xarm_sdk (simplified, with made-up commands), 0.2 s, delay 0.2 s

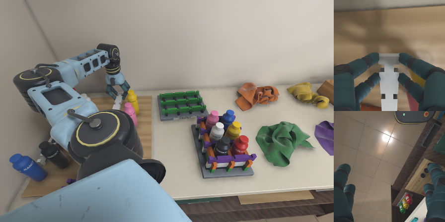R 379 -284 1163, 0 0 -100, 0 100 0, 112, tips 19 -66 131, 19 66 131, -19 66 131, -19 -66 131. L 160 719 970, 0 0 -100, 88 -47 0, 25, tips 19 20 130, 19 -21 131, -19 -21 131, -19 20 130. Base. Head 62 45. Camera 90 74 1453, 33 63 -70, 88 -47 0
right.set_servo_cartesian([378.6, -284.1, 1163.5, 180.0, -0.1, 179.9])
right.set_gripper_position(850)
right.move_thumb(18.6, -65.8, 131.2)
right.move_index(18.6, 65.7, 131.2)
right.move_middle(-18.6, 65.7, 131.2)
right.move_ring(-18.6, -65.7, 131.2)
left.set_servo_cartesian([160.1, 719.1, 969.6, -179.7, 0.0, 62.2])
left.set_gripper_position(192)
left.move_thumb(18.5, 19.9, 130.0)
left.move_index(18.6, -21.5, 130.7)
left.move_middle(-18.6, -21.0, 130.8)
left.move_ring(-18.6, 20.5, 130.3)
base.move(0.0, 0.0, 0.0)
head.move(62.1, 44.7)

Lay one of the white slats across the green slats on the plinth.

right.set_servo_cartesian([378.3, -284.3, 1163.4, 179.9, -0.1, 179.9])
left.set_servo_cartesian([168.8, 704.0, 1049.3, -179.7, 0.0, 62.2])
left.set_gripper_position(79)
left.move_thumb(18.5, -4.0, 119.1)
left.move_index(18.6, 15.8, 109.9)
left.move_middle(-18.6, 16.2, 109.1)
left.move_ring(-18.6, -14.6, 110.6)
